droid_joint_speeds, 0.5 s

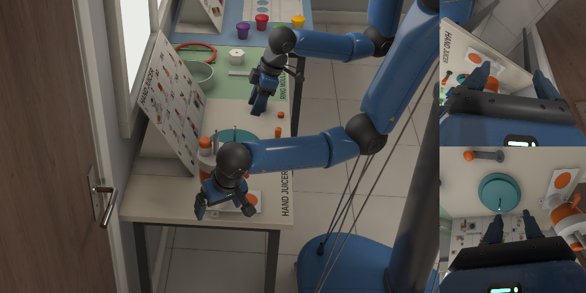R joints -22 -8 115 -4 -91 16, 425 -96 976, 29 3 -96, -9 100 1, 44. L joints 19 13 85 20 -95 -80, 525 289 943, 15 -30 -94, 89 45 0, 92. Torso joints 830. Base. Camera 510 1350 1984, 1 -78 -63, -100 -2 1

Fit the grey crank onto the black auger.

[0.45, -0.51, -0.06, 0.16, 0.68, -0.53, 0.54, 0.00, 0.00, 0.00, 0.00, 0.00, 0.00, 0.03, 0.000, 0.000, 0.000, 0.000]
